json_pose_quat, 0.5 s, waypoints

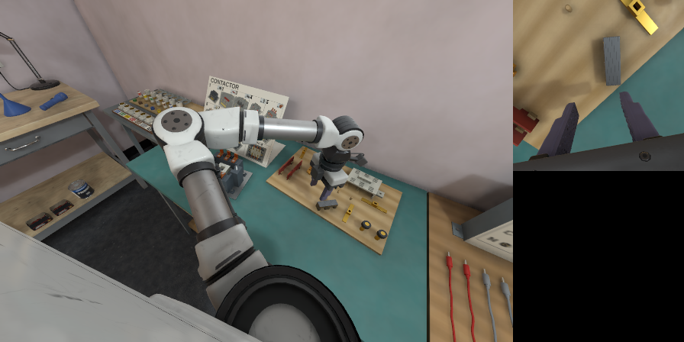R 638 -52 92, 1 1 -100, -81 -59 -1, 52. Base. Head 20 47. Camera 245 27 552, 64 23 -73, 34 -94 0
{"arm": {"position": [0.638, -0.052, 0.092], "rotation": [0.004, -0.892, 0.453, -0.001], "gripper": 0.052}, "base": [0.000, 0.000, 0.000], "head": [0.345, 0.820]}

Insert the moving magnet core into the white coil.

{"arm": {"position": [0.637, -0.098, 0.060], "rotation": [0.001, -0.858, 0.514, -0.003]}}
